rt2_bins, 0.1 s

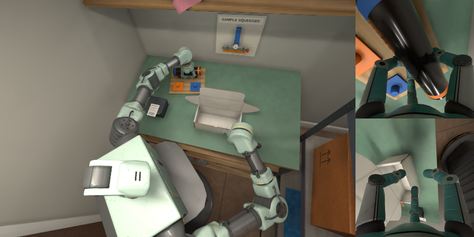R 465 37 174, 20 20 -96, -98 2 -20, 44, tips 0 -30 147, 26 15 147, -26 15 147. L 538 616 32, 12 16 -98, 59 79 20, 42, tips 0 46 146, 10 -18 141, -10 -18 140. Base. Camera 185 -134 1040, 9 44 -89, 86 -50 -15

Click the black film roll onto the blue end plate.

0 128 128 128 128 128 128 177 128 128 128 128 128 128 128 128 128 127 127 136 128 128 128 207 128 128 128 128 128 128 128 128 128 128 128 128
